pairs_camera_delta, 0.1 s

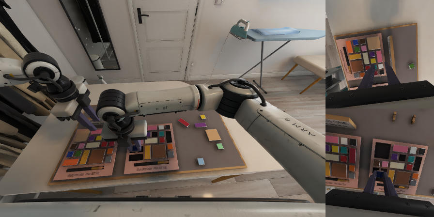R -114 161 448, 0 65 76, 100 -5 4, 24. L -297 65 469, 1 64 77, -8 -77 64, 36. Base. Head 0 50. Camera 1304, 0 -64 -76

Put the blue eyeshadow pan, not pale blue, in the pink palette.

R: position x=-16 y=+0 z=+3 rotation rx=+0.4 ry=-0.7 rz=-0.4 grip=-6 | L: position x=-36 y=+1 z=-2 rotation rx=-0.2 ry=-0.5 rz=+0.3 | base forward=+0 left=+0 turn_left=+0.0
